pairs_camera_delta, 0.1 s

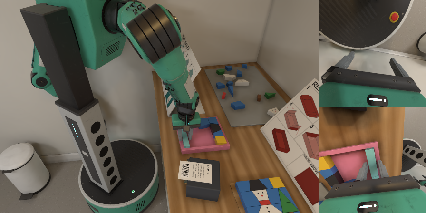R 110 132 925, 4 77 64, -99 9 -5, 33. L -465 174 1597, 5 78 63, -99 11 -6, 110. Base. Camera 1593, -5 -77 -63

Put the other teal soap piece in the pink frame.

R: position x=+0 y=+0 z=+0 rotation rx=-0.1 ry=+0.0 rz=+0.0 grip=+5 | L: position x=+0 y=+0 z=+0 rotation rx=-0.1 ry=+0.0 rz=+0.0 | base forward=+0 left=+0 turn_left=+0.0
